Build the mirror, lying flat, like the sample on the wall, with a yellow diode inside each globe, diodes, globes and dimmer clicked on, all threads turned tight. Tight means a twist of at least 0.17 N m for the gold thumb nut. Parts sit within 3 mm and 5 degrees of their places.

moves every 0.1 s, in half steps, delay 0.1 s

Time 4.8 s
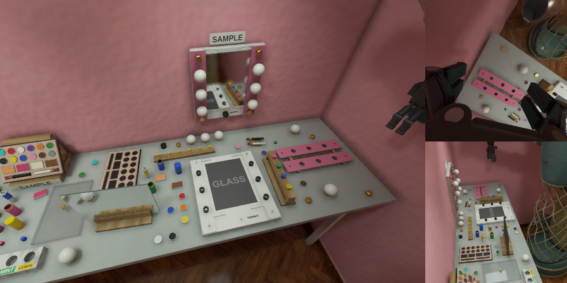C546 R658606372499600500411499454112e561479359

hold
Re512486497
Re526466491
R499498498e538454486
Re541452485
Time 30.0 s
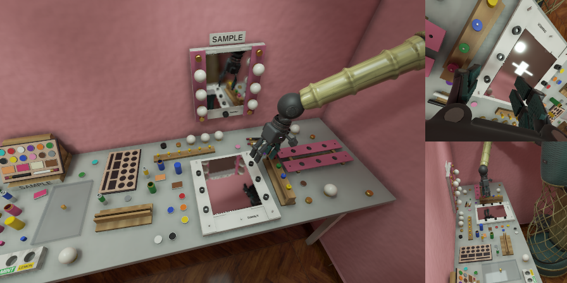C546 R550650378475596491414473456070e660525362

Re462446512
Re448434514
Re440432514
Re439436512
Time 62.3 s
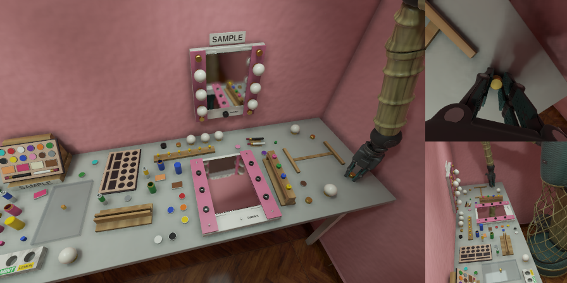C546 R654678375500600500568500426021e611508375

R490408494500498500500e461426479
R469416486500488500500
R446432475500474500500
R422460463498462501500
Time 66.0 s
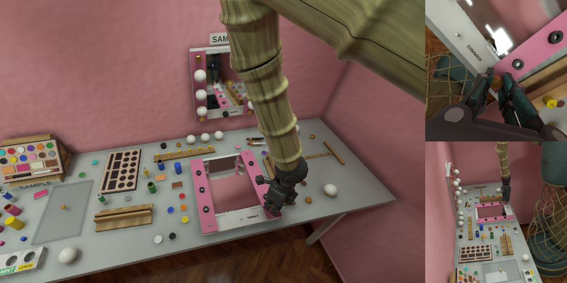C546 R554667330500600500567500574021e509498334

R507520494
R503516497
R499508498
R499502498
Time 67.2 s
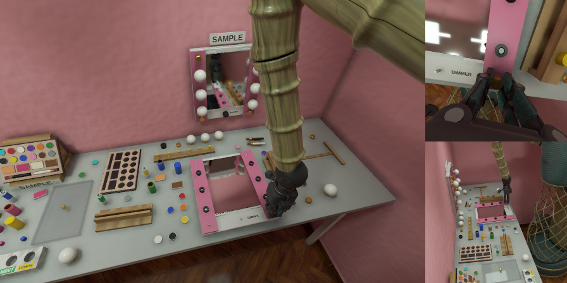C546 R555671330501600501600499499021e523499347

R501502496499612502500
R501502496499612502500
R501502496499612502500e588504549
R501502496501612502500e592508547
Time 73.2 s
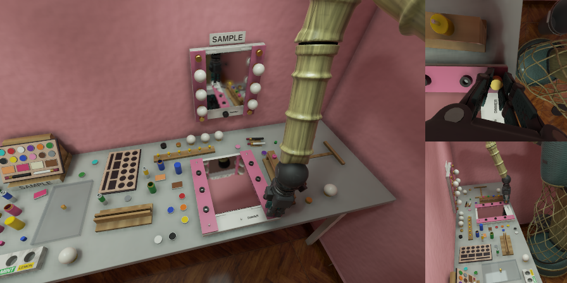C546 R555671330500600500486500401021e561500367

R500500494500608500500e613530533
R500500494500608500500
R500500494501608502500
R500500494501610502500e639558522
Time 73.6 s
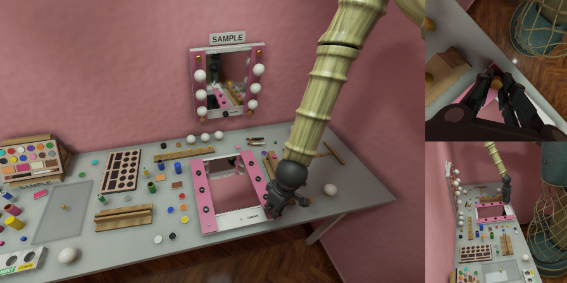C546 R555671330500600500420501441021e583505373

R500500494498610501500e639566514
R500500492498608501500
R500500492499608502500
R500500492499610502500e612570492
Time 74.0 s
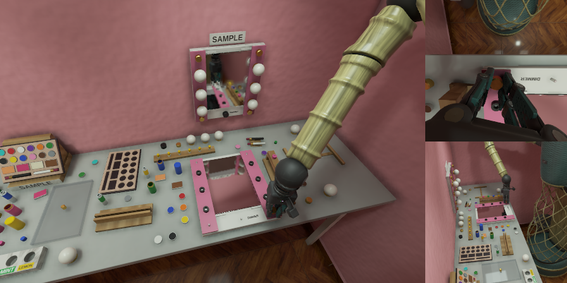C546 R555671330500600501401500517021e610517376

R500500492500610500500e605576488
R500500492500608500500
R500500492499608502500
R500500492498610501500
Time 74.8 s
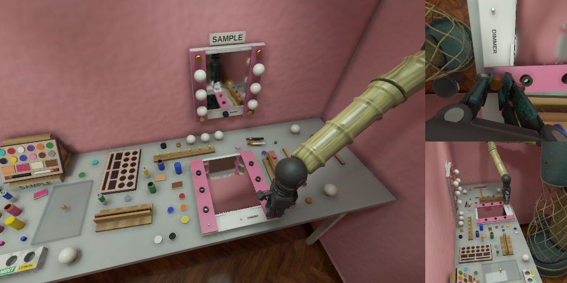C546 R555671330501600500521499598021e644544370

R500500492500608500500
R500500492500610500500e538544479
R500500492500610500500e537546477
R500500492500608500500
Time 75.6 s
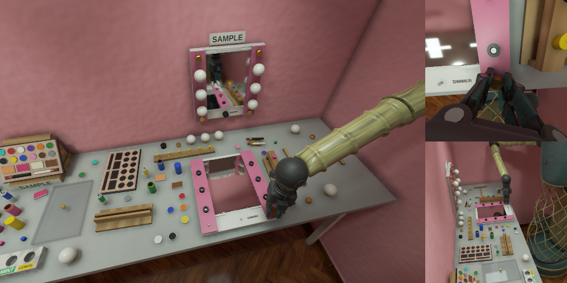C546 R555671330500600500597500475021e658560362

R500500492499602498500
R500500492500564500500
R500500492498524501500
hold
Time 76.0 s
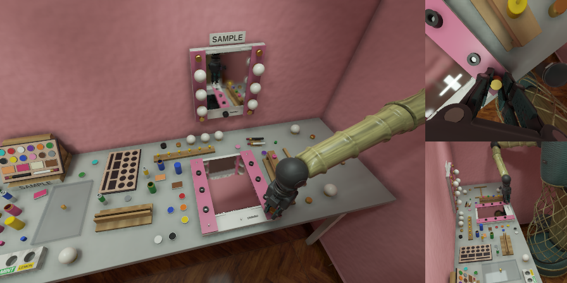C546 R555671330500600500568500426021e662565359

hold
R500500492498500501515
hold
hold
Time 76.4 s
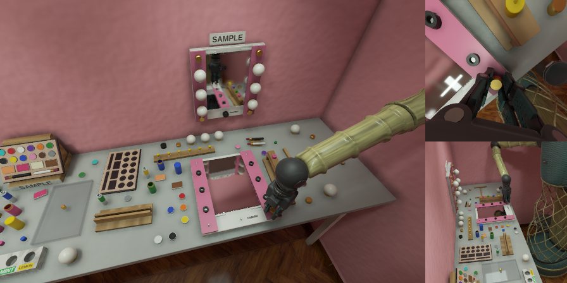C546 R555672330500600500567500426028e662565359

hold
R500498500500494500500
R500500500500458500500
R498500501500418500500
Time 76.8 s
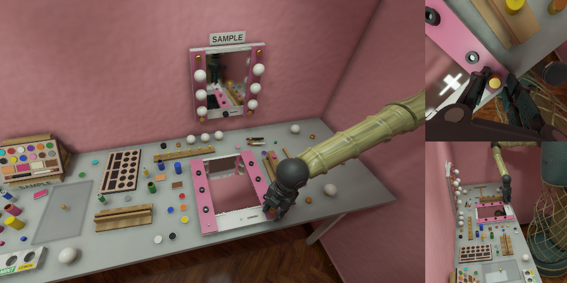C546 R555671329500600500571500430036e662565359

R498498501500400500500e481474515
R498498501500396500500
R500500500500396500500
R500500500500396500500e478468518
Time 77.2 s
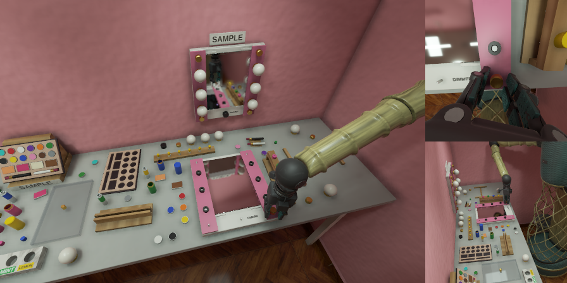C546 R555671329500600500600500496036e658560362

R500498500500396500500
R499498498500396500500e476468517
R498498501500396500500
R500500500500396500500
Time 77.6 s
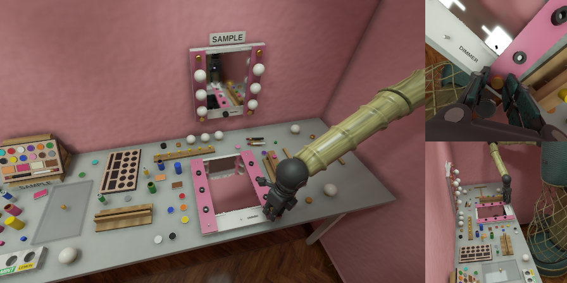C546 R555672329500600500573500568036e653553366

R500500500500396500500e465462518
R499498498500396500500
R499498498500396500500
R500498500500396500500e449452518
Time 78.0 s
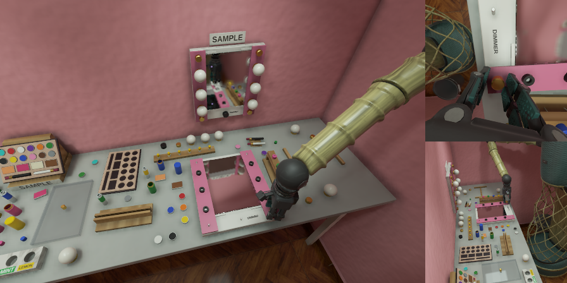C546 R555671329500600501504499600036e645545370

R498500501499396498500
R498500501499396498500e437446519
R498498501500396500500
R499498498500398500500
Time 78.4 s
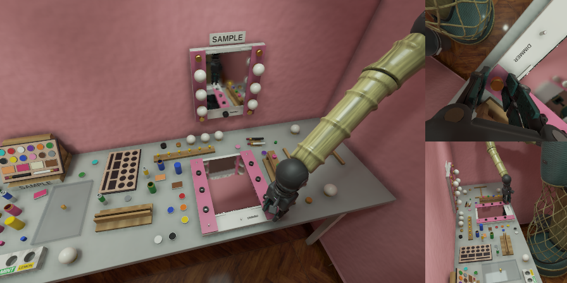C546 R555672329500600501432499574036e633534374

R499498498500396500500e412438512
R500498500499396498500
R500500500499396498500e391438503
R498500501500398500500
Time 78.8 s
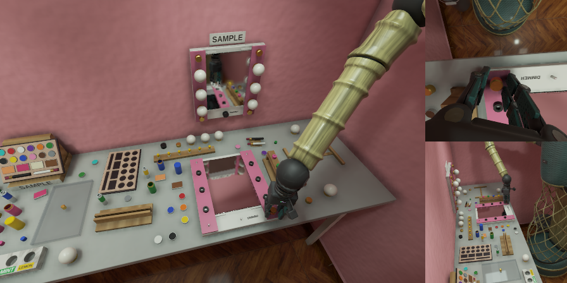C546 R555671329499600500400499504036e615520376

R498498501500398500500
R500498500499396498500e374442485
R500498500499396498500
R500498500500398500500
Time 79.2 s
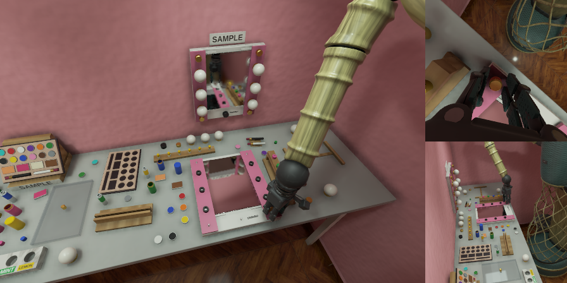C546 R555672329499600500426499433036e590508375

R500498500500398500500
R500500500500404500500e398476470
R500500500499440498500
hold
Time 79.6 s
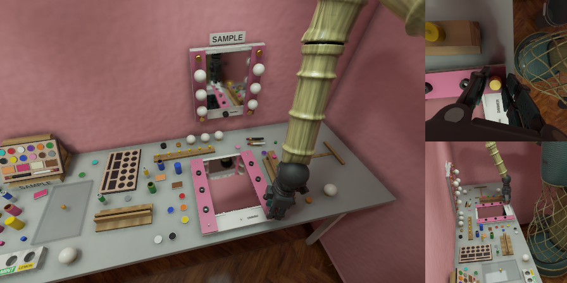C546 R555671329499600499489499401036e566500369

R500500500502498499500
R500500500500500500464
R499500498500500500500
hold
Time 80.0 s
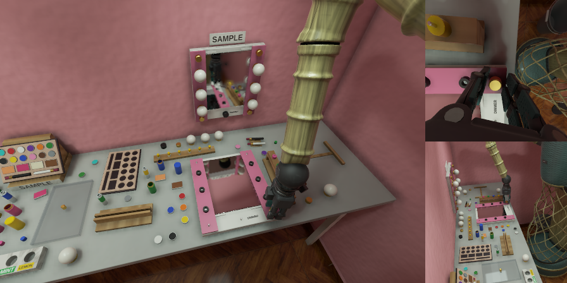C546 R556672329500600499493499400030e562500367

hold
R501498498500508500500
R501498498500546500500e552510517
R499498496500586500500
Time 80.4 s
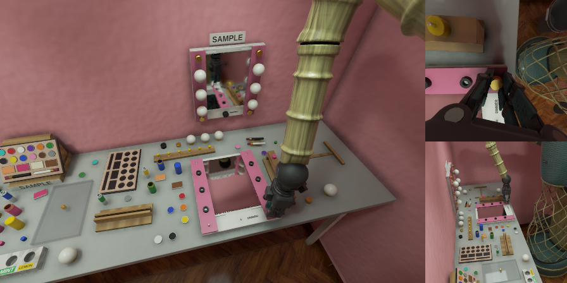C546 R555672330500600500487500401021e563500368

R501500496500604500500
R501500496501608502500e627540532
R501500496501610502500e643550529
R501500496498610501500e643558521
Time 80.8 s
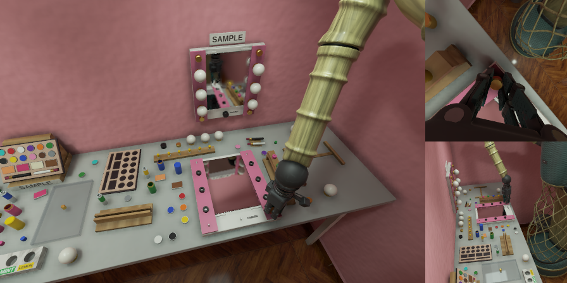C546 R555672330500600501422500437021e583505374

R501500496498608501500
R501500496501608502500
R501500496501610502500e628572498
R501500496499610502500
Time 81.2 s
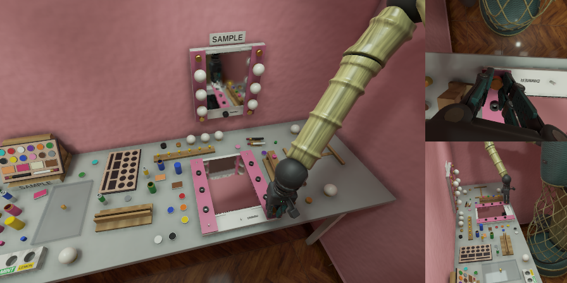C546 R555671330500600501401500513021e610518376

R501500496499610502500
R500500494500608500500e591566485
R500500494500608500500
R500500494500610500500
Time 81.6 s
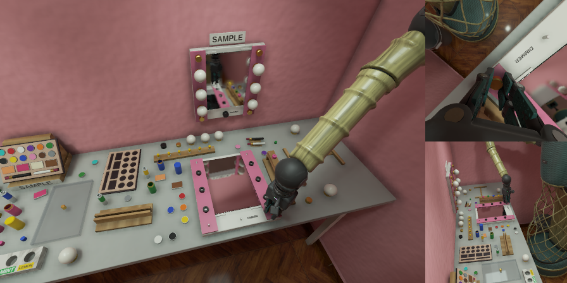C546 R555671330501600501440500580021e631532374

R500500494500610500500e563560479
R500500494500610500500
R500500494501610502500
R500500494501608502500
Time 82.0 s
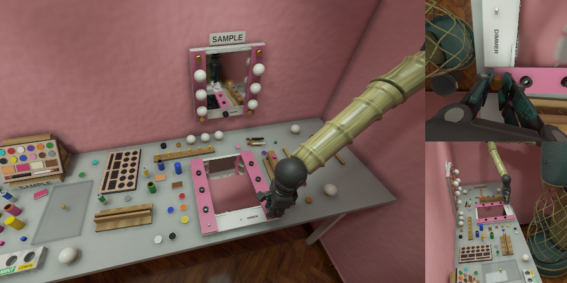C546 R555671330501600500517499599021e644544370

R500500494500608500500e546548477
R500500494500608500500
R500500494500610500500
R500500494498610501500
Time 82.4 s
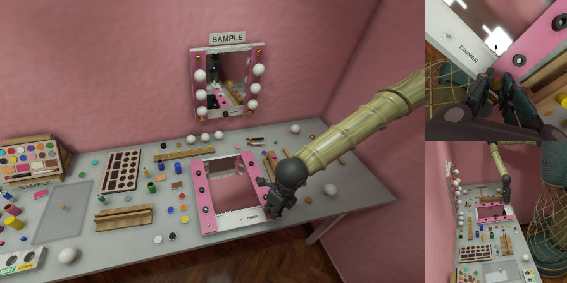C546 R555671330500600501582499557021e653554366

R500500494498610501500
R500500494500610500500e528536480
R500500494500608500500
R500500494500608500500
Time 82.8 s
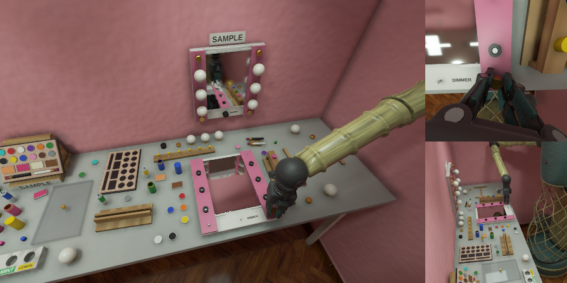C546 R555671330500600500598500479021e658560362

R500500494498608501500
R500500494498602501500e521530480
R500500494500566500500
hold
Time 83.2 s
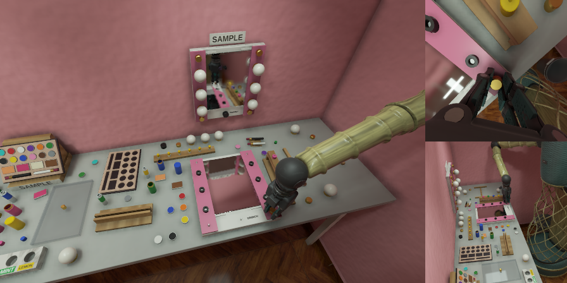C546 R555671330500600500558500419021e662566358

hold
hold
R500500494498502501515
hold
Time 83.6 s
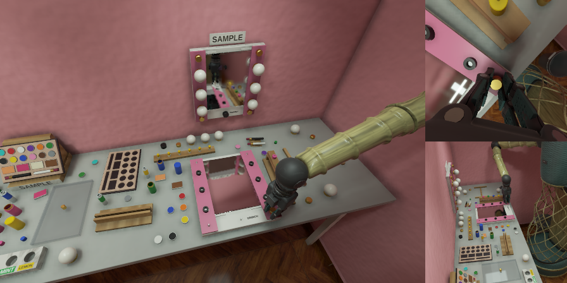C546 R555671330500600500555500416021e663567357

R500498494500500500500
R499498498
R498500501500476500500
R500500500500434500500
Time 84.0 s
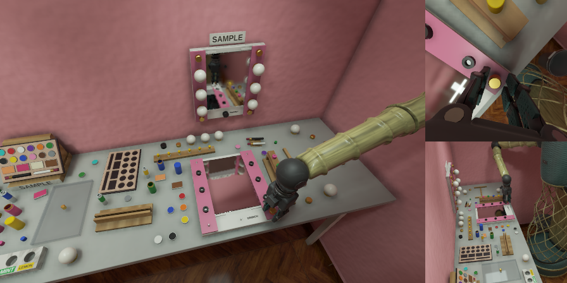C546 R555671329500600500556500417036e663567357

R500498500500404500500
R498498501500394500500e485476514
R500500500500394500500
R500500500500394500500
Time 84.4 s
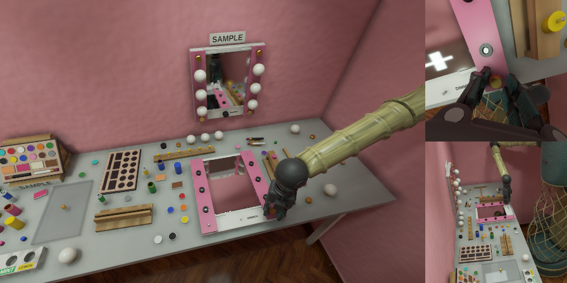C546 R555671329500600500596500473036e660563360

R500498500500392500500
R498498499500392500500e474470518
R499500498500394500500
R499500498500394500500
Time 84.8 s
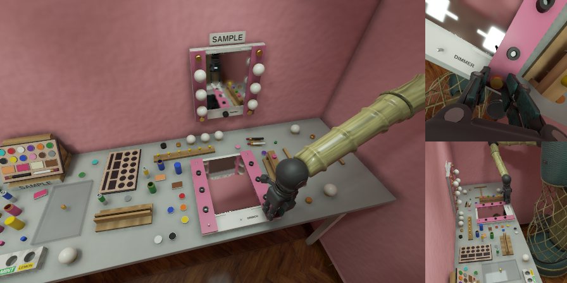C546 R555672329500600500586500551036e655556364

R500498500500394500500
R498498501500394500500e465462518
R498498501500394500500
R500500500500394500500
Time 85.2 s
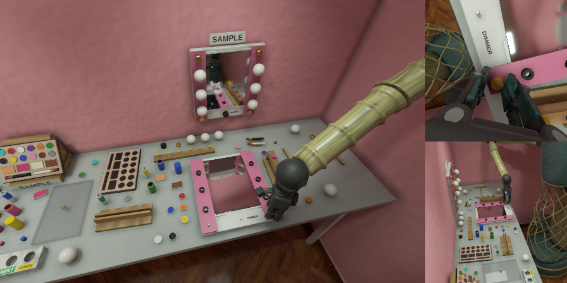C546 R555671329500600501524500597036e648548368

R500498500500394500500e451450519
R500498500499394498500e448452521
R500498500499394498500
R498500501500392500500
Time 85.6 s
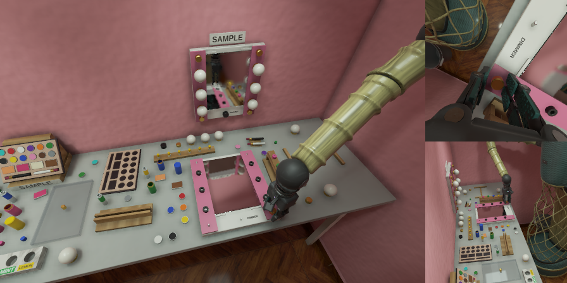C546 R555671329500600501447499585036e638538372

R498500499500392500500e419440516
R498498499500394500500
R500498500499394498500e403432510
R500498500499394498500
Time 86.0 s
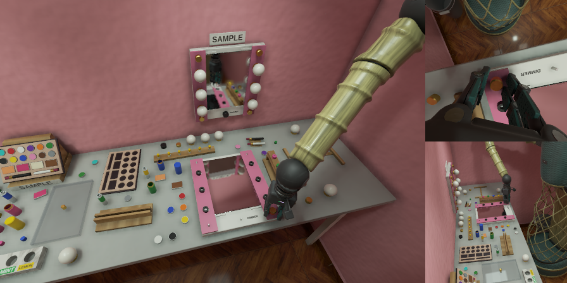C546 R555672329499600500402499520036e621524376

R500498500500394500500
R498498501500394500500e378436492
R500498500499394498500
R500500500499394498500e372452479
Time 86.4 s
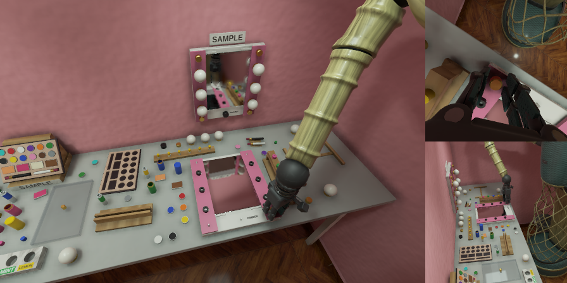C546 R555671329499600500418499443036e597511376

R498500501500394500500
R500498500500394500500
R500498500500418500500
R499500498500462500500
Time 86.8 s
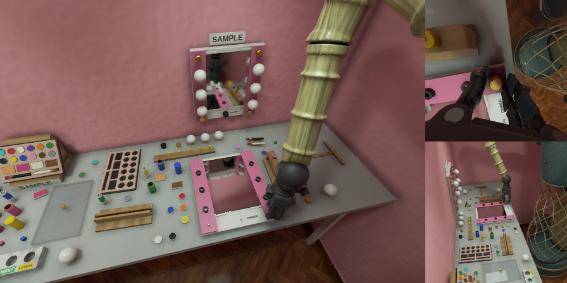C546 R555671329499600500482499402036e571502370

R500500500502492499500
hold
R500500500500502500464
hold
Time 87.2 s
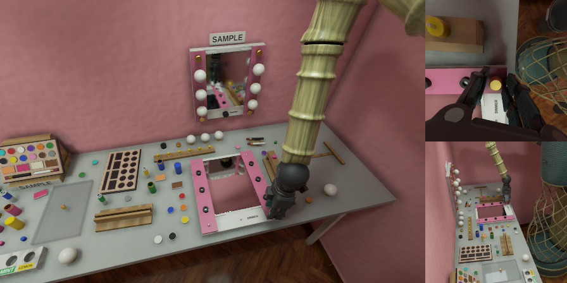C546 R556671329499600500491500400036e566500369

hold
hold
hold
hold
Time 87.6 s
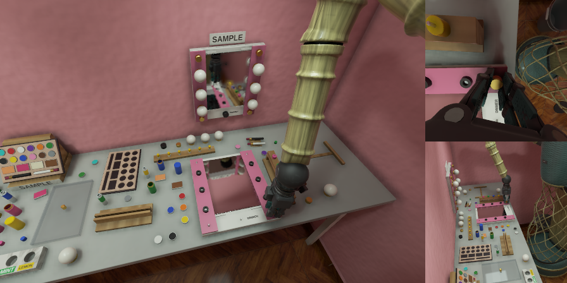C546 R555671329499600500491500400021e566500369

R501500498499524498500
R501500498499566498500e564514520
R501500498500596500500
R501500498501606502500
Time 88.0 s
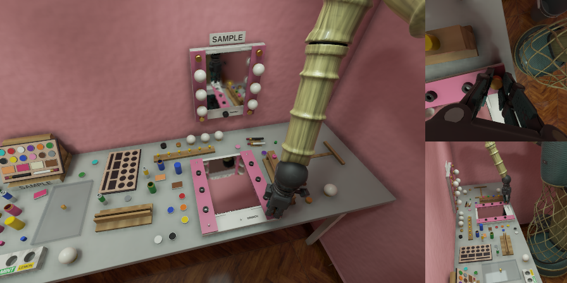C546 R555671329500600500460500408021e571502370

R501500498500610500500e636550527
R501500498500610500500
R501500496501608502500
R501500496501608502500
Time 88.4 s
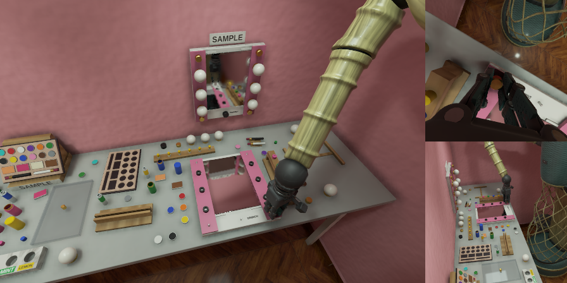C546 R555671330500600501406501465021e598511376

R501500496498610501500e622570498
R501500496498608501500
R501500496499608502500
R501500496501608502500e591568483
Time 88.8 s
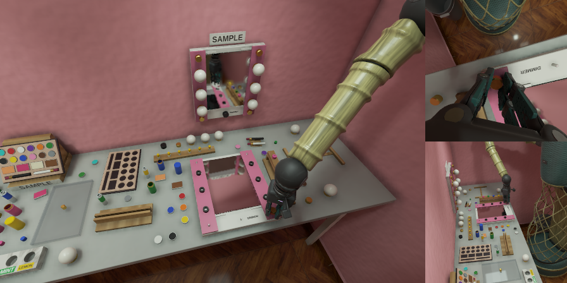C546 R555671330500600500410500543021e622525376

R501500496500610500500
R501500496500610500500e573562478
R500500494500608500500
R500500494500608500500
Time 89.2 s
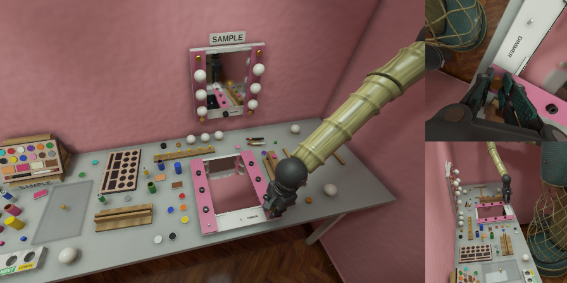C546 R555671330501600501469500595021e639538372

R500500494500608500500e552554478
R500500494500608500500
R500500494500610500500
R500500494500610500500
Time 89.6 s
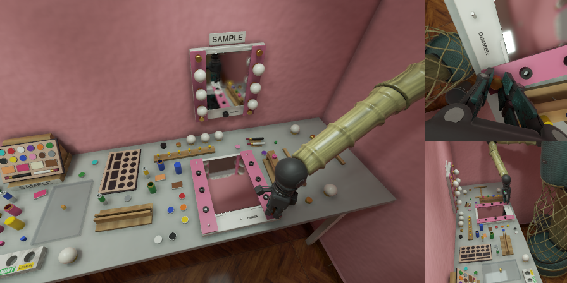C546 R555671330501600500546499589021e649549368

R500500494500608500500
R500500494500608500500e533540478
R500500494500610500500
R500500494500608500500
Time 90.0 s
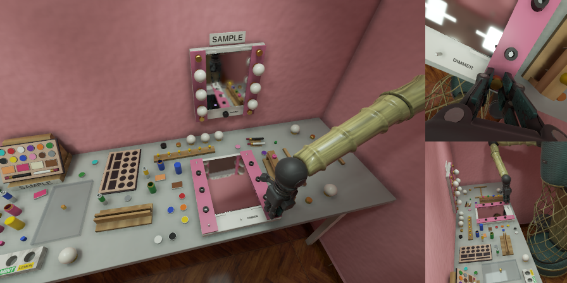C546 R555671330500600500596500528021e656557364

R500500494500608500500
R500500494500610500500e523534479
R500500494500610500500
R500500494500608500500
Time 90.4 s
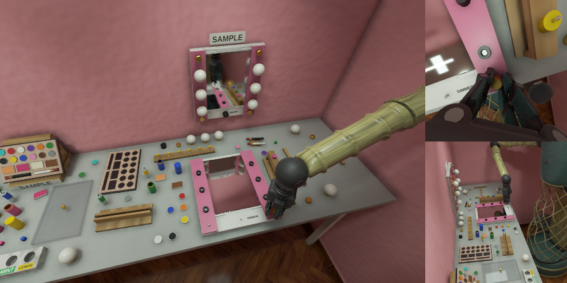C546 R555671330500600500586500450021e661563360

R500500494500584500500
R500500494500542500500
hold
hold
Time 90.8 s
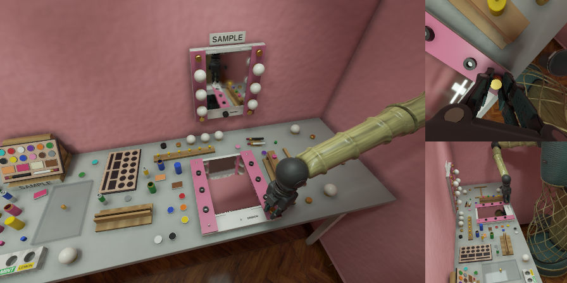C546 R555671330500600500553500415021e663567357

R498500494498500501515
hold
hold
hold
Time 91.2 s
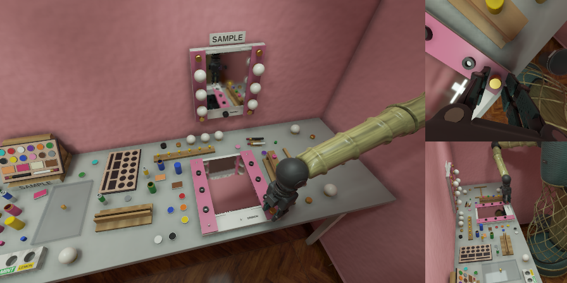C546 R555671329500600500553500415036e663567357

R500500500500492500500
R500500500500456500500e495496504
R499498498500416500500
R499498498500396500500
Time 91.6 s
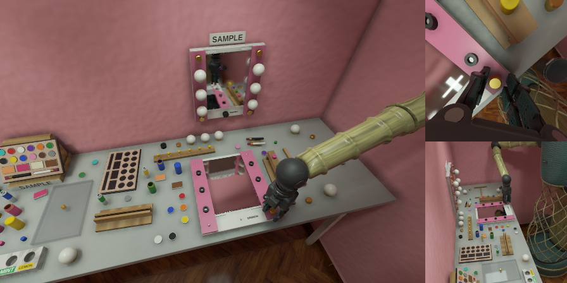C546 R555672329500600499571500429036e663567358

R498498501500394500500
R498500501500394500500e479476516
R500500500500394500500
R500498500500392500500
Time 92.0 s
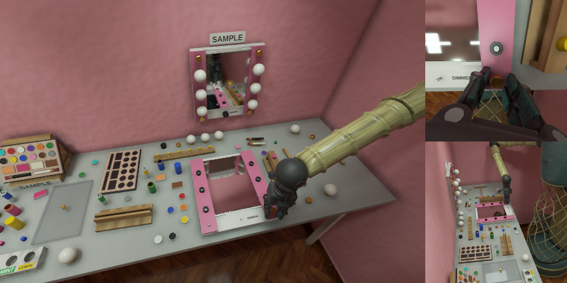C546 R555672329500600500600500501036e658561361

R500498500500392500500
R500500500500392500500e478468516
R500500500500394500500
R500498500500394500500
